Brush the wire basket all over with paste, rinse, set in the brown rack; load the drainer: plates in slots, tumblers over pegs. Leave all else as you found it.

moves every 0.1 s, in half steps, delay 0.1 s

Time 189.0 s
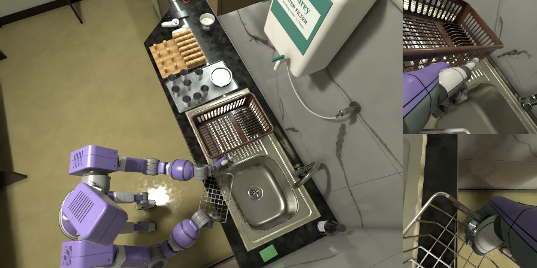C570 R503857263525576560495563422000t515548619i521563625m506554626r487559621e434824212 L535838324587540470481470407000t568406579i522461560m505462552r488464549e416832326

L491524491
L500520502
L503504512
L500486504
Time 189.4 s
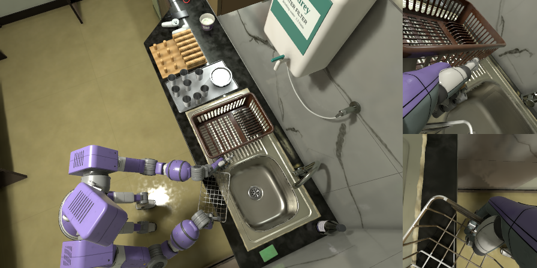C570 R503857264524576560496563422000t515548619i521563625m506554626r487560621e434824212 L533841324586540469481470407000t568406579i522461560m505462552r488464549e415833326

L497478490e506496501
L496498486
L499522494
L503518506
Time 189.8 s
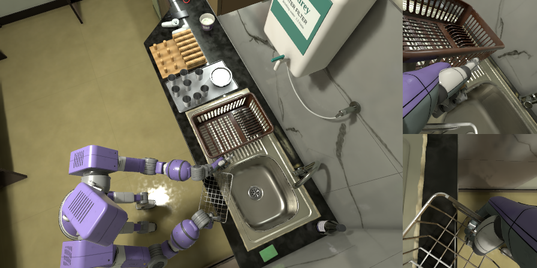C570 R503857263524576560495563423000t516549619i521563625m506554626r487559621e434824212 L533840323587540469481470407000t568406579i522461560m505462552r488464549e415833326

L504498514
L500482504
L497480490
L496502486
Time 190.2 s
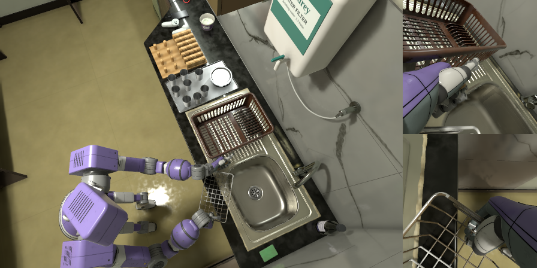C570 R503857264525576560495563422000t516548619i521563625m506554626r487559621e434824213 L533839324587540470481469407000t568406579i522461560m505462552r488464549e415833326

L499524492
L503516506
L504492514
L501480506
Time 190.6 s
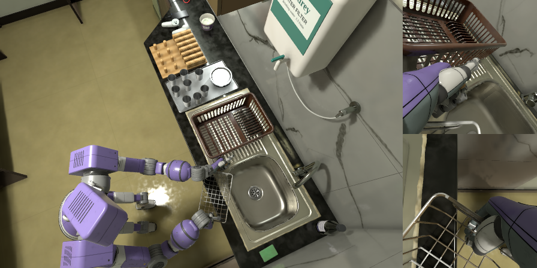C570 R503857264524576560495563422000t516549619i521563625m506554626r487559621e434824213 L533841324587540469481469407000t567406579i522461560m505462552r488464549e415833327

L497484490
L496506486
L499528492
L501514506
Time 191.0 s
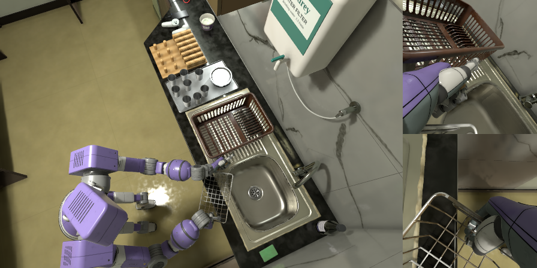C570 R503857263524576560495563423000t516549619i521563625m506554626r487559621e434824212 L533840323587540469481470407000t568406579i522461560m505462552r488464549e415833326

L502488514
L501478506
L497488490
L496512486
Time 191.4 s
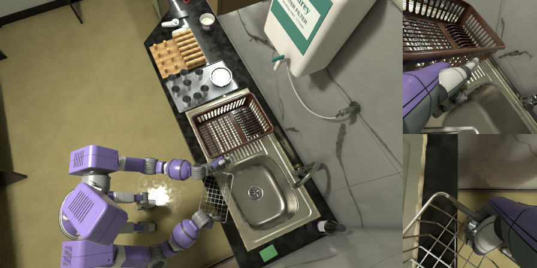C570 R503857264525576560495563422000t516548619i521563625m506554626r487559621e434824213 L533839324587540470481469407000t568406579i522461560m505462552r488464549e415833326

L499528492
L503512506
L504482514
L500476504
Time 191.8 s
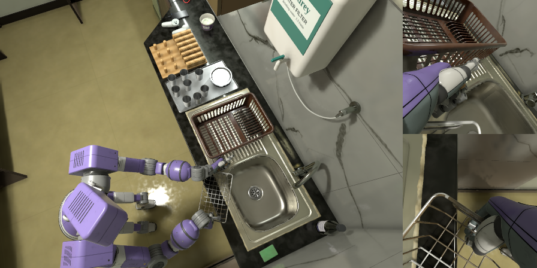C570 R503857264524576560495563422000t516549619i521563625m506554626r487559621e434824213 L533841324587540469481469407000t567406579i522461560m505462552r488464549e415833326

L497492490
L496516486
Rt500508497m499487493 L499528492
L501510506
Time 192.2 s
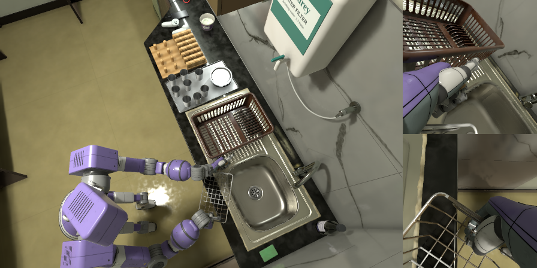C570 R503857263524576560495563422000t516549619i521563625m506554626r487559621e434824212 L533840323587540469481470407000t568406579i522461560m505462552r488464549e415833326

L501480512
Rm502485491 L500478504
L497494490
L499518488
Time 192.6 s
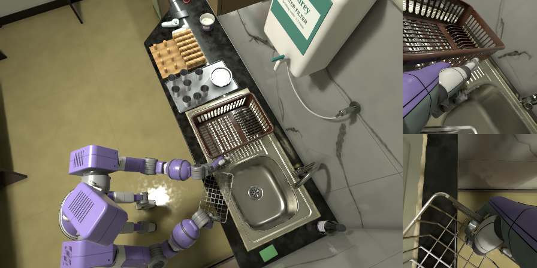C570 R503857264525576560495563422000t515548619i521563625m504553626r487559621e434824212 L533839324587540470481469407000t568406579i522461560m505462552r488464549e415833326

Rm501487493 L499528494
L501506506
Rm499488494 L501478510
Rm497490495 L500478502
